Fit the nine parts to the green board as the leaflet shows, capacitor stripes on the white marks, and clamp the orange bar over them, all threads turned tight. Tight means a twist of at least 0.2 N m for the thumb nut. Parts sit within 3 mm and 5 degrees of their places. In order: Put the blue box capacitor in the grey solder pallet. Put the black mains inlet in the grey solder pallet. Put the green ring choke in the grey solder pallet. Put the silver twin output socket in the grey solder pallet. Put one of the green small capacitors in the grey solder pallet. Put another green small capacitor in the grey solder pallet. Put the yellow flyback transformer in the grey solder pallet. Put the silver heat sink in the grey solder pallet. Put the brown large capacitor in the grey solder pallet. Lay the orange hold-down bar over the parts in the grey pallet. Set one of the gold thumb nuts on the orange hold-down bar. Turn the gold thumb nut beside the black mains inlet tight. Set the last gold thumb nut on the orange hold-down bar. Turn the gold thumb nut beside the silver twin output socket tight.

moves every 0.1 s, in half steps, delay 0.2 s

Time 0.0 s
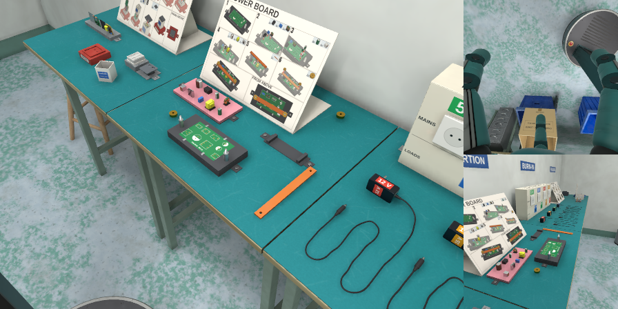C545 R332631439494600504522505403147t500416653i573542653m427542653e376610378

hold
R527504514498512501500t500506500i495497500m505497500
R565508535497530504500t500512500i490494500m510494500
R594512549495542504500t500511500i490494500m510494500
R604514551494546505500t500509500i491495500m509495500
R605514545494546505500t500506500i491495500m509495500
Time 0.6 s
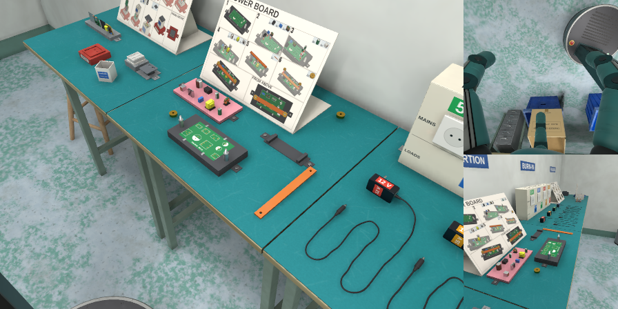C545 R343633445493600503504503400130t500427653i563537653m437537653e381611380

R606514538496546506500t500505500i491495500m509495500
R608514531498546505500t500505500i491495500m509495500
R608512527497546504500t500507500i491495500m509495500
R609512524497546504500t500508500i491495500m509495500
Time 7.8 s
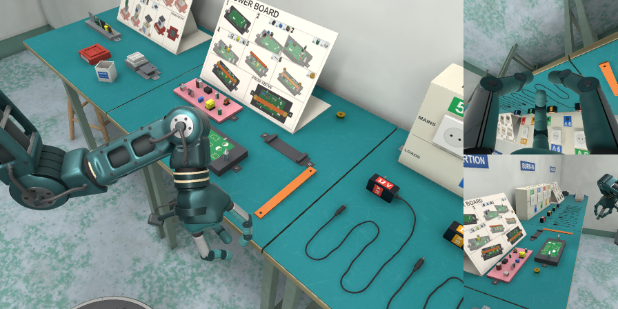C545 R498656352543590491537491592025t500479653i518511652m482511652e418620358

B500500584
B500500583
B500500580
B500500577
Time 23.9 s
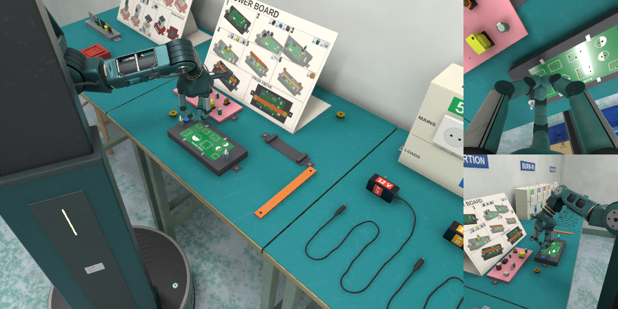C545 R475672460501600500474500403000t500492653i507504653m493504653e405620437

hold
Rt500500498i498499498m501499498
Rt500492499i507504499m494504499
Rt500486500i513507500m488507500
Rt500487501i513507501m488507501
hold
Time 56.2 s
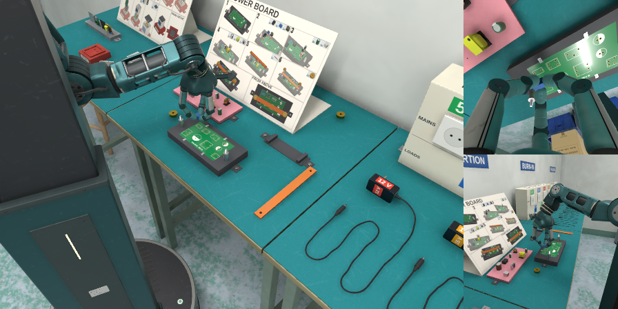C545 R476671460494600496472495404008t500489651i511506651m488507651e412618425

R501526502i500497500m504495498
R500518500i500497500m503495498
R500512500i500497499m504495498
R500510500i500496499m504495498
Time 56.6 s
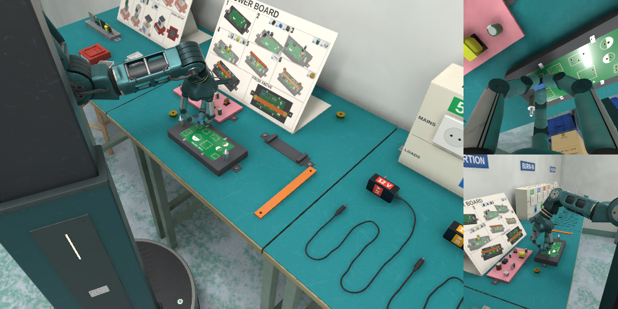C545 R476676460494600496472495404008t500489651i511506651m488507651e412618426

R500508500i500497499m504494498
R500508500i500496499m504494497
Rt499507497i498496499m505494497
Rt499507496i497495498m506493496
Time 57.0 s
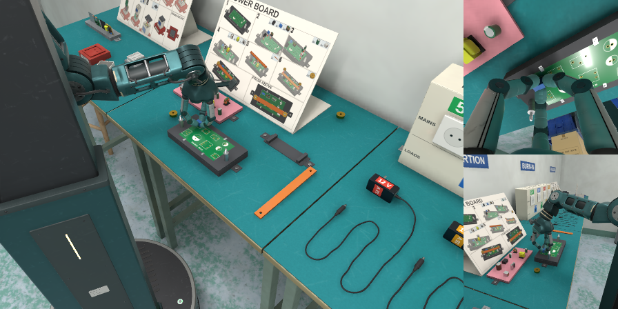C545 R476678460494600497472495404007t500489651i511506651m488507651e412618426

Rt499507496i497495498m507492496
Rt499507496i497495498m507492496
R497504499t499507497i497495498m507492496
R497496499t499507497i497495498m507492496
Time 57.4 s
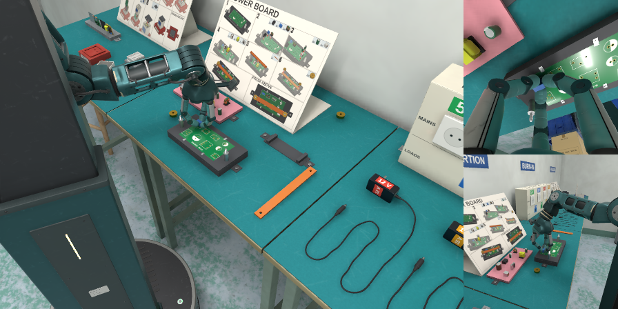C545 R476678460494600497472495404007t500489650i510506651m488507651e412618426

R500492500t499507497i497495498m507492496
R502494499t499506497i500497499m504494497
Rt499505497i501497499m504495497
R499502498t499505497i501497499m504494497
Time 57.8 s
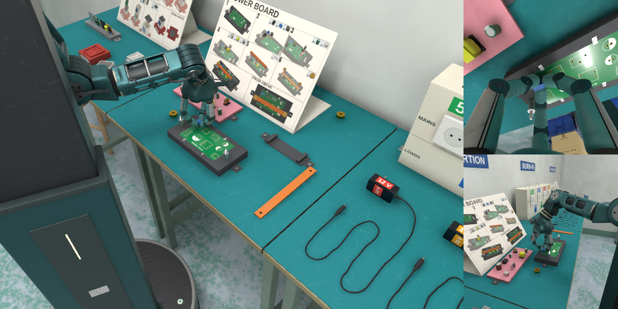C545 R476677460494600496472495404007t500489651i510506651m488507651e412618426

R500506500i500497499m504494497
R500508500t499505498i500497500m504494498
R500508500t499505498i500497500m504494497
Rt499506497i499496499m505494497
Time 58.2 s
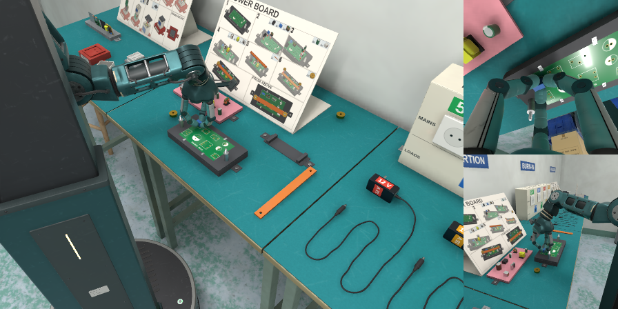C545 R476678460494600497472495404008t500489651i511506651m488507651e412618426

Rt499506497i497495498m506493496
Rt499507497i496495498m507492496
Rt499507497i496495498m507492496
R500502500t499507497i497495498m507492496
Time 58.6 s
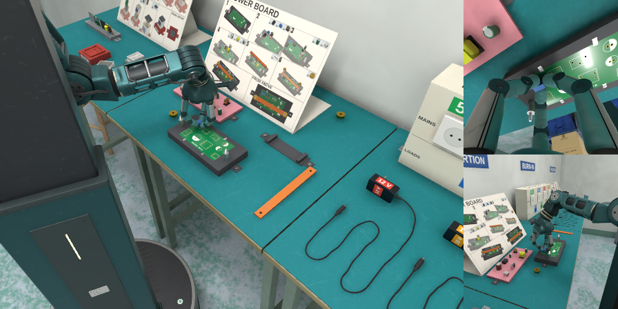C545 R476678460494600497472495404007t500489651i510506651m488507651e412618426

R500496500500498500500t499507497i497495498m507492496
R500492500t499507496i497495497m507492495
Rt499505497i500497499m505494497
R500498500t499505497i500497499m504494497
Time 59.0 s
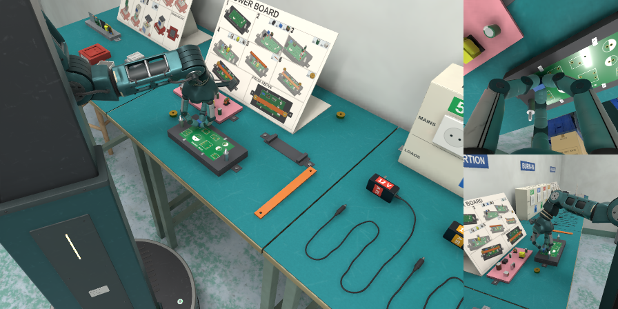C545 R476677460494600497473495404007t500489651i510506651m488507651e412618426

R501502502t499505498i500497500m504494497
R503504501t499505498i500497499m504494497
R501502502t499505498i500497499m504494497
R499500503t499505497i500497499m504494497
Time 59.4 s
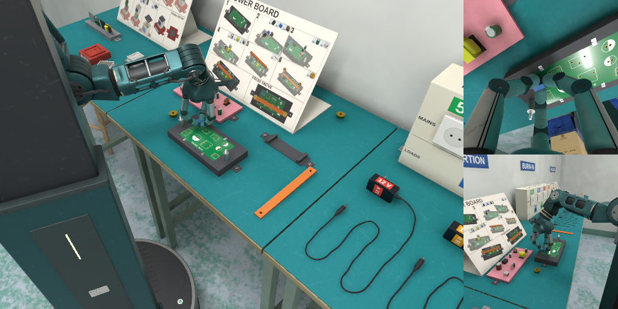C545 R477677460494600497473495404008t500489651i511506652m488507651e412618426

R496500502t499505497i500497499m504494497
Ri500497499m504494497
R496500497t499505498i499497499m504494497
R498500496t499505498i499497499m504494497
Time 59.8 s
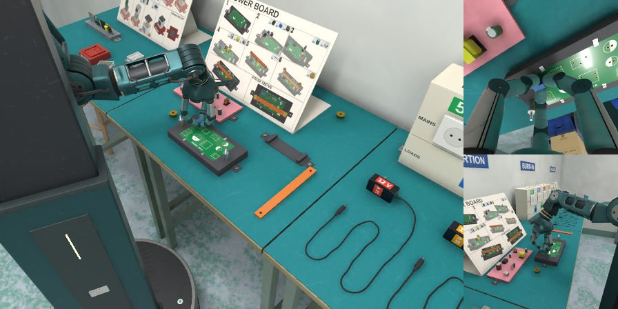C545 R476677460494600497473495404008t500489651i511506651m488507651e412618426

R501500497t499505498i500497499m504494497
R504500498t499505498i500497500m505494497
Rt499505498i500497500m505494497
R503500501t499505498i499497500m505494497
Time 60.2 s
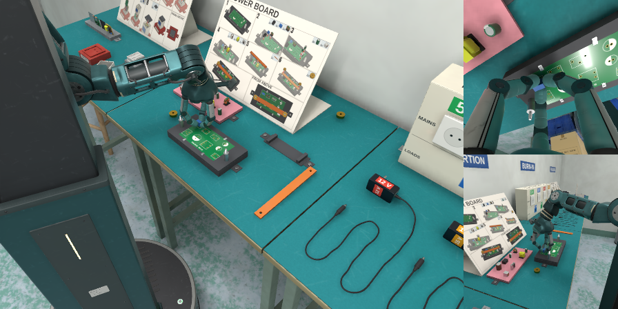C545 R476677460494600497473495404008t500489651i511506651m488507651e412618425

Ri499497499m505494497
R501500502i499497499m505494497
R498500501i499497499m505494497
R498502501t499505497i500497499m505494497
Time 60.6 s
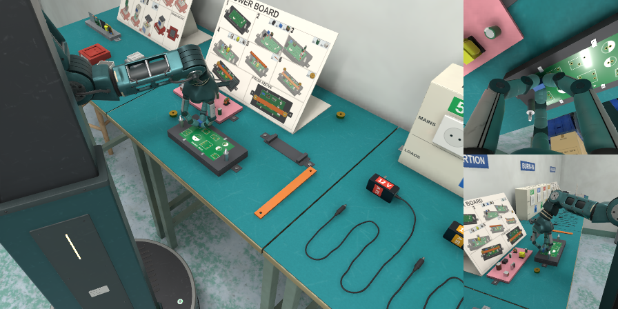C545 R477677460494600497473495404008t500489651i511506652m488507651e412618426

R497506499i500497499m505494497
R498506501i499497499m505494497
R497506499t499505497i498496498m506493496
Ri497496498m507493496
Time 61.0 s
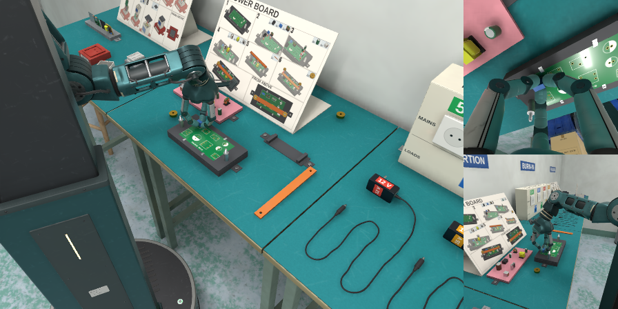C545 R477678460494600497473495404007t500489651i511506651m488507651e412618426

Rt499506497i496495497m507492495
Rt499507497i496495497m507492495
R500502500t499507497i496495497m507492495
R500496500498498501500t499506497i497495497m507492495
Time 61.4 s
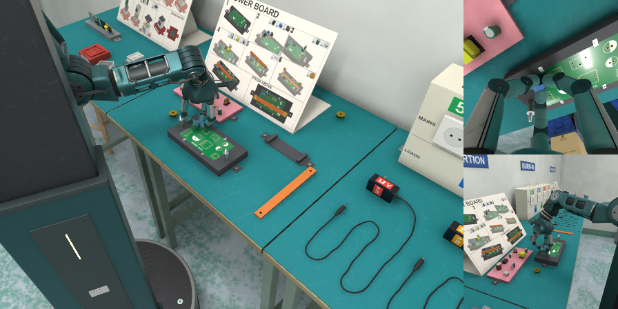C545 R476678460494600497473495404007t500489651i510506651m489507651e412618426

R500492500t499506497i497495498m507492495
Rt499505498i500497500m505494497
Rt499504498i500498500m504494497
R501500502t499504498i500497499m504494497
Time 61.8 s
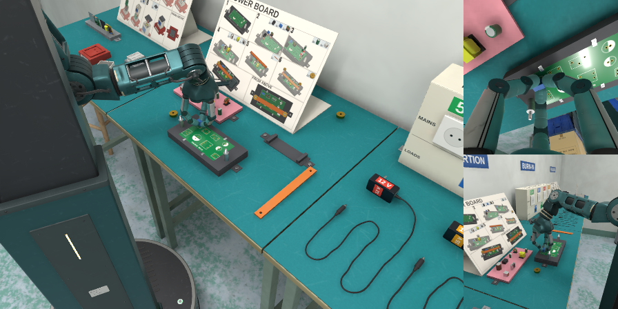C545 R477677460494600496474494404007t500489651i510506651m489507651e412618426

R504502503t499505498i499497499m504494497
R502502504t499505498i499497499m504494497
R496502502t499505498i499497499m504494497
R494502501t499505498i499497499m505494497
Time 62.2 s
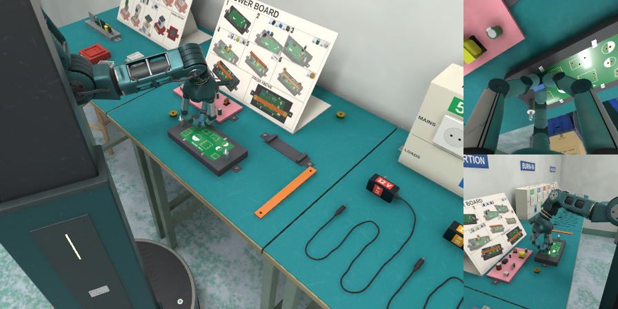C545 R477677460494600496474494404008t500489651i511506651m488507651e413617426

R495500498t499504498i499497499m505494497
R496498495t499504498i499497499m505494497
R499500494t499505498i499497499m505494497
R502500495t499505498i499497499m505494497
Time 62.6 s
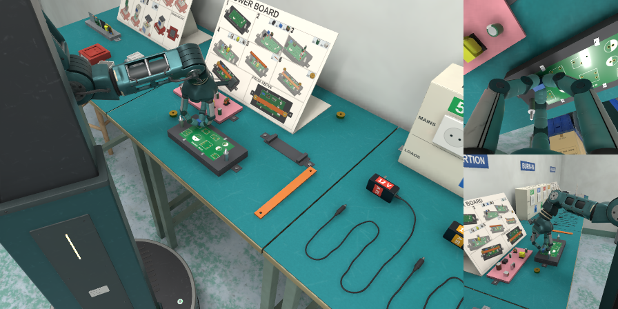C545 R476677460494600496474494404008t500489651i511506651m488507651e412618426

R505500497t499505498i499497499m505494497
R504500500i499497499m505494497
R505500502t499504497i499497499m505494497
R502500504t499504497i499497499m505494497
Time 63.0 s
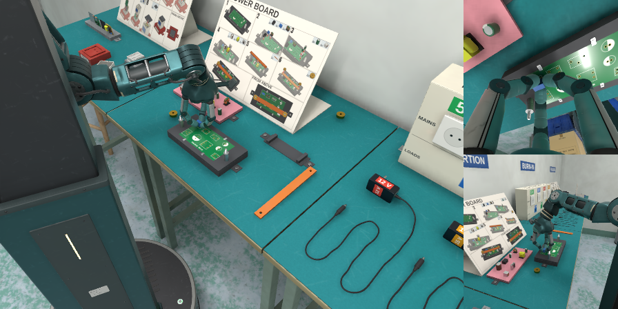C545 R477677459494600496474494404008t500489651i511506651m488507651e412618426

R500500504t499504498i499497499m505494497
Rt499505498i499497499m505494497
R497502499t499505498i499497499m504494497
R497506499t499505498i499497499m504494497
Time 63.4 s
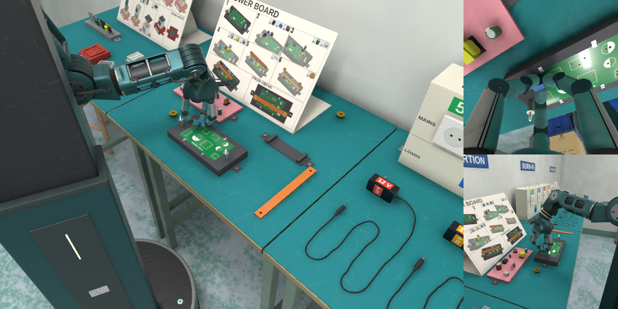C545 R477677460494600496474494404008t500489651i511506651m488507651e413618426

R497508499t499504498i499497499m505494497
Rt499505498i499497499m505494497
Rt499505497i497496498m506493496
Rt499506497i496496497m507493495
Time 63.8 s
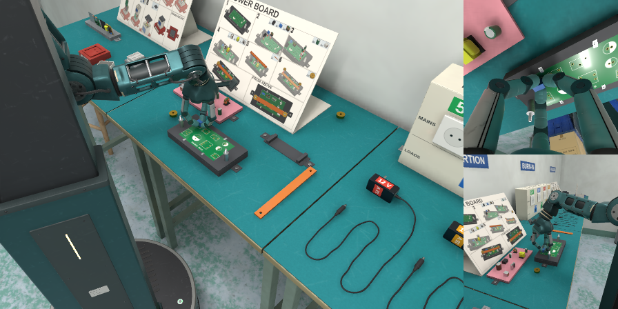C545 R477678460494600496474495404007t500489651i511506651m488507651e413618426

Rt499506497i496495497m507492495
R498502501t499506497i496495497m507492495
R497496499t499506497i496496498m507492496
R497490499t499507497i496496498m507492496
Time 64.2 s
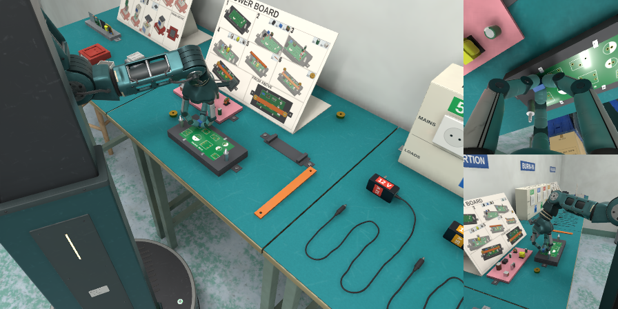C545 R477678460494600496474495404007t500489651i510506651m489507650e413618426

Rt499505498i499497499m505494497
Rt499504498i500498499m504494497
Rt499504498i500498499m504494497
Rt499504498i499497499m504494497
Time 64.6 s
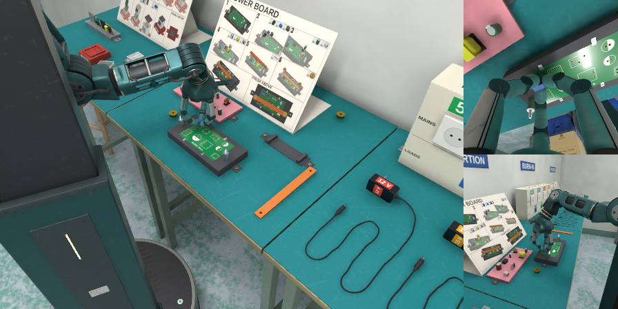C545 R476677460494600496474494404007t500489651i510506651m488507651e412618426

Rt499505498i499497499m504494497
Rt499505498i499497499m504494497
R501500502t499505498i499497499m504494497
Rt499504498i499497499m504494497
R503500501t499504498i499497499m505494497
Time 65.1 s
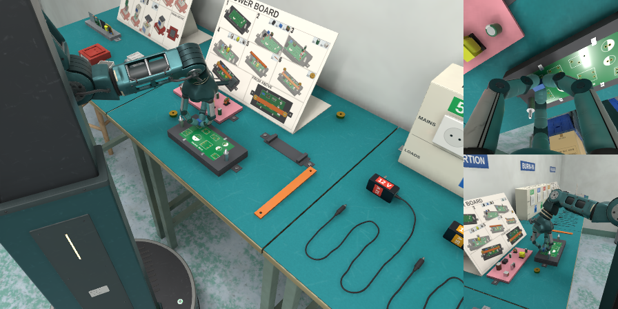C545 R476677460494600496474494404008t500489651i511506651m488507651e412618426

Rt499504498i499497499m505494497
Rt499505498i499497499m504494497
Rt499505498i499497499m504494497
Rt499505498i499497499m505494497
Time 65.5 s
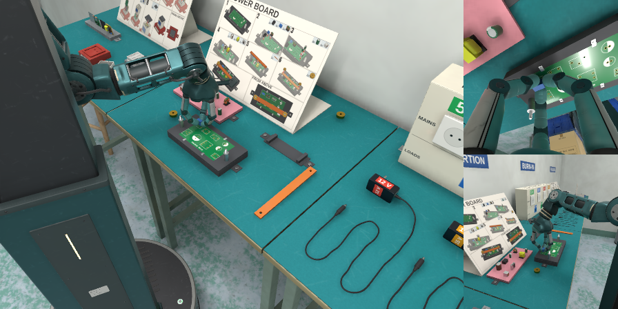C545 R477677460494600496474494404008t500489651i511506651m488507651e413618426

Rt499504497i499497499m505494497
Rt499504497i499497499m505494497
Rt499504498i499497500m505494497
Rt499505498i499497499m504494497
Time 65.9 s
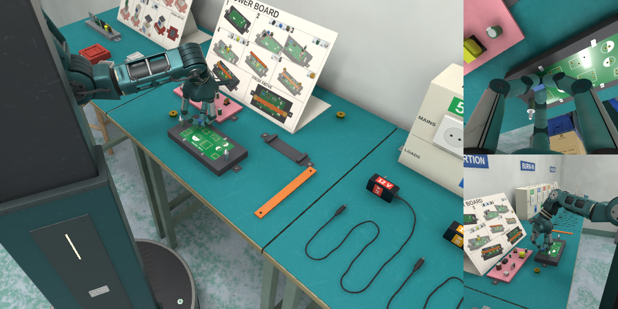C545 R477677460494600496474494404008t500489651i511506651m488507651e413618426

R496500500505500497500t499505498i499497499m504494497
R493500499511498495500t499505498i499497499m504494497
R492500497511498495500t499505498i499498499m504494497
R496502497t499504498i499498499m504494497
